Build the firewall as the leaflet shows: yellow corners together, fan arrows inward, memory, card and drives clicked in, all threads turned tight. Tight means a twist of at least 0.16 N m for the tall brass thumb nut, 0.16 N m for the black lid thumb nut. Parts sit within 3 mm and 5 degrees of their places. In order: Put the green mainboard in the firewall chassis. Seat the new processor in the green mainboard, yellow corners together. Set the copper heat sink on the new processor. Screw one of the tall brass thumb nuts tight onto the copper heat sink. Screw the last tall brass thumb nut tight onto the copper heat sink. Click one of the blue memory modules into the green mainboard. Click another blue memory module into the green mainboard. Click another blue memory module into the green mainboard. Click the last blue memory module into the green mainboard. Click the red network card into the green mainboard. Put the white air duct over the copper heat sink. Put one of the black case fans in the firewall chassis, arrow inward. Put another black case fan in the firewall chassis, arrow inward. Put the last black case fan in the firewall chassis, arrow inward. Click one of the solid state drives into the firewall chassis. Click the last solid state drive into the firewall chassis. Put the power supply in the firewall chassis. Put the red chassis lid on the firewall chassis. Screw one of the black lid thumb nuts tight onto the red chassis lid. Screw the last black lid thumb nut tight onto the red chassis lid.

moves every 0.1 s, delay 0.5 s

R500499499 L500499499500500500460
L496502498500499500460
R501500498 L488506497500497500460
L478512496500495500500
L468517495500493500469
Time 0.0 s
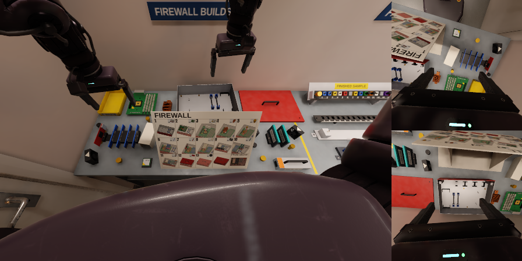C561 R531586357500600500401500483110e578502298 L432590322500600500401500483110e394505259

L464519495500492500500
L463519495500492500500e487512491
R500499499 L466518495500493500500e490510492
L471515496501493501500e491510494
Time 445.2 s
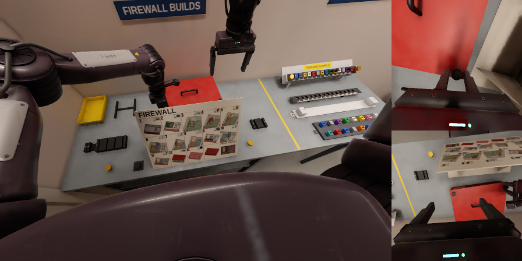C561 R530584357500600500401500483110e577501298 L460641354500600500553500415034e423542296

L500499498500450500500e503500502
L500499498500449501500e505501502
L500499499501449501500e504501502
L499499499501450500500e502500501
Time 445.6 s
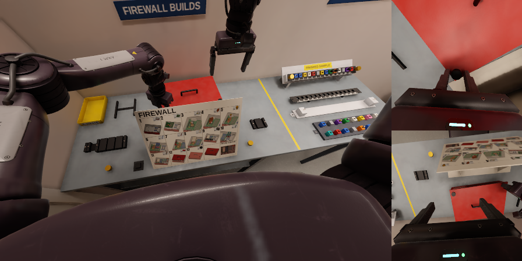C561 R530584357500600500401500483110e577501298 L460641354500600500597500476034e421546296

L499499498500450500500
L499500498500450500500e504503501
L500500498500450500500e504499502
L500499499500449500500e505500502
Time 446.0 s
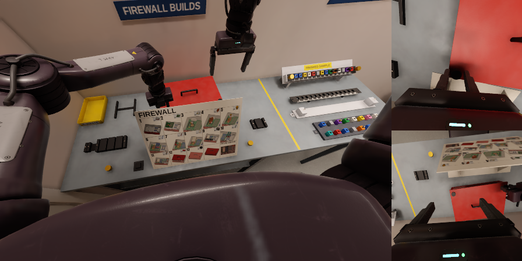C561 R530584357500600500401500483110e577501298 L460640354500600500587501550034e422545296

L500499498500461500500
L499500498500482500500
L499499498500495500500
hold
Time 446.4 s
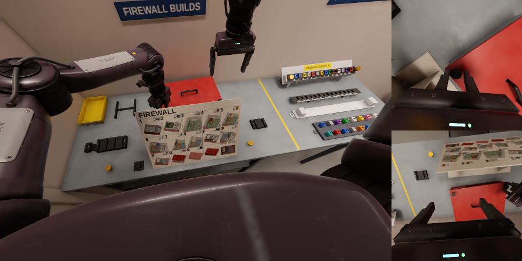C561 R530584357500600500401500483110e577501298 L460640354500600500528500596034e421546296

L500499498500500500479
hold
hold
L499500499
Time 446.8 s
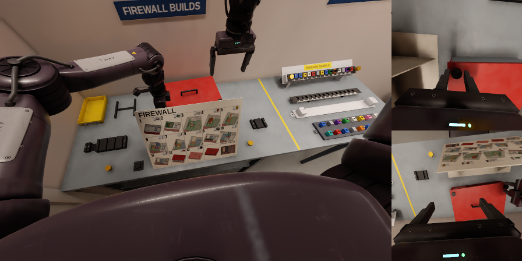C561 R530584357500600500401500483110e577501298 L460641354500600500483500599034e421547296

hold
hold
hold
hold
L499499499501512500500
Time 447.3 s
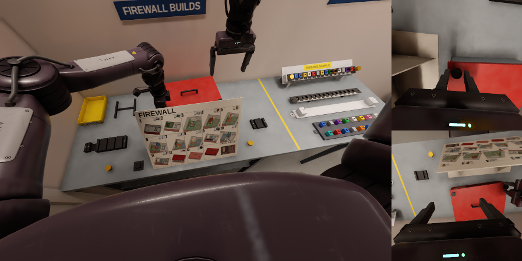C561 R530584357500600500401500483110e577501298 L460641354500600500483500599026e421547296

L499499499501532500500
L499499499501546500500
L500499499500550500500e508488502
L500499499500550500500
L500499500500551499500
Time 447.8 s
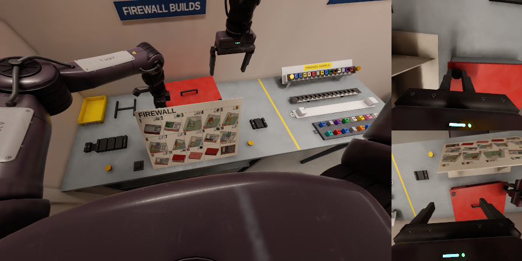C561 R530584357500600500401500483110e577501298 L460641354500600499485501599023e422547296

L500499500500551499500
L500499500500550500500
L500499500500550500500
L500499500500551500500e505499501
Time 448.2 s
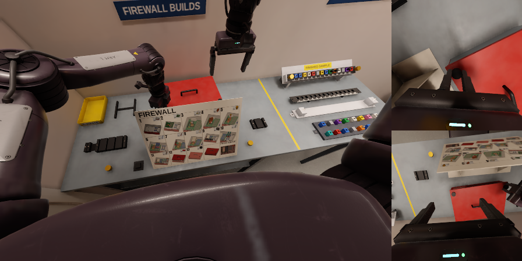C561 R530584357500600500401500483110e577502298 L460641354499600500550501587023e423542296

L500499500500551500500
L500499500500550500500e504500501
L501499500500550500500e502503501
L501499500500550500500e502503501
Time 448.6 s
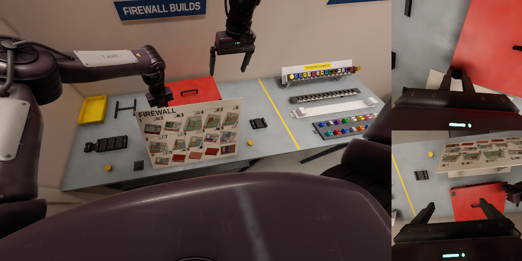C561 R530584357500600500401500483110e577502298 L460641354499600500596501528023e426537296

L501499500500550500500e505504502
L501499500499551500500e503503501
L501499500499551500500e505505502
L502499499499550500500e505504502
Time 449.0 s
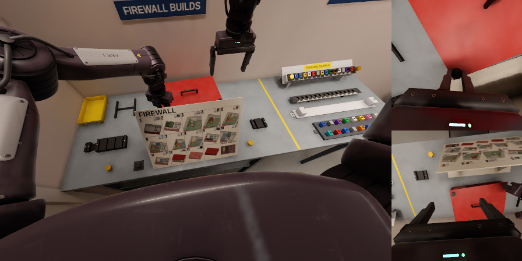C561 R530584357500600500401500483110e577501298 L460641354499600500588501453023e425536296

L502499499499550499500
L502499499499551499500e508495501
L502499499500539500500
L502499499500519500500
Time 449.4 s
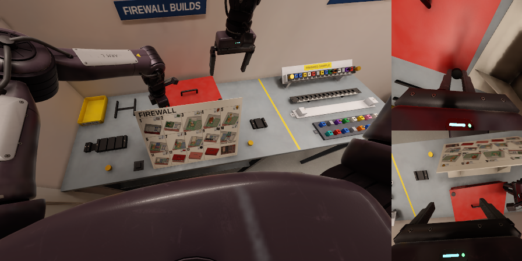C561 R530584357500600500401500483110e577501298 L460641354499600500531500405023e425537296

hold
hold
L501499499499500500511
hold
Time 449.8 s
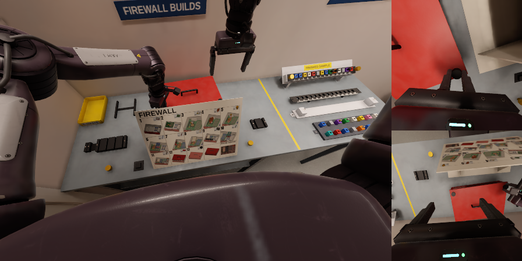C561 R530584357500600500401500483110e577501298 L460641354500600500459500409023e426534296

L501499499500499500500
hold
L501499498
hold
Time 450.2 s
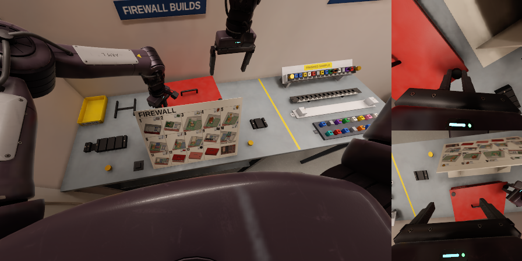C561 R530584357500600500401500483110e577501298 L460641354500600500450500413023e427534296

L500499498500496500500
L500499498500479500500
L499499498500460500500
L499500499500451500500
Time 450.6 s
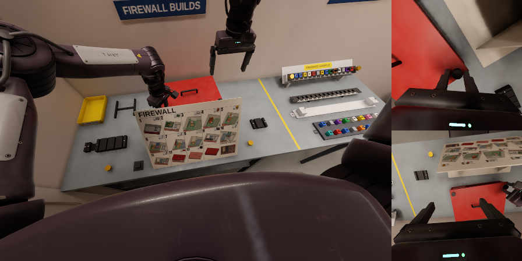C561 R530584357500600500401500483110e577501298 L460640354500600500450500413034e427534296

L499500499500450500500
L499500498500450500500
L500499498501449500500
L500499498501450500500
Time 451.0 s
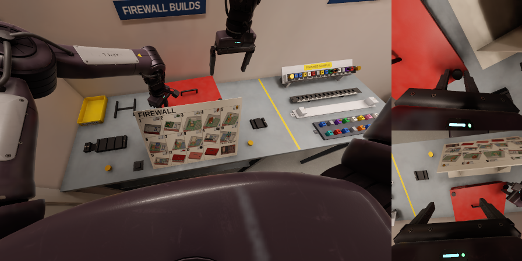C561 R530584357500600500401500483110e577501298 L460640354500600500470500404034e425536296

L499499498500450500500
L499499498500450500500
L500499498500450500500e503504501
Re496501503 L500500498500450500500e505499502
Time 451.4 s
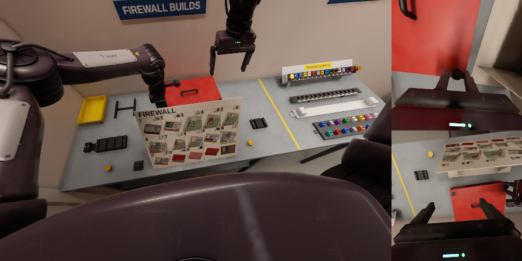C561 R530584357500600500401500483110e577501298 L460640354500600500545500411034e423542296

L500499499500450500500
L500499499500449500500e504501502
L499499498500449500500
L499499498500450500500e503500501
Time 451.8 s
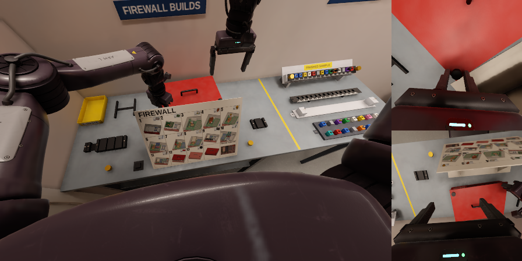C561 R530584357500600500401500483110e577501298 L460640354500600500594500467034e421546296

L499500498500450500500e504500501
Re496502503 L500499499500450501500e505501502
Re496502504 L500499499500450501500e505500502
L500499498501450500500e504501501
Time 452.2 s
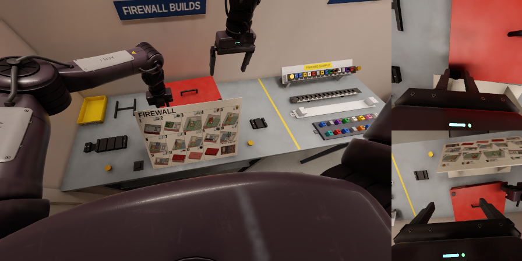C561 R530584357500600500401500483110e577501298 L460641354500600500591500542034e421546296

Re497501503 L500499498501453500500e503500501
L499500498500470500500
hold
hold
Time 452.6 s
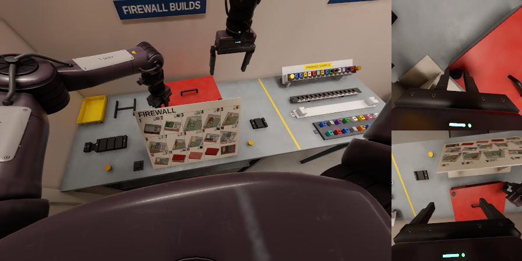C561 R530584357500600500401500483110e577501298 L460640354500600500537501593034e422546296

L499500498500500500479
hold
hold
L500499499
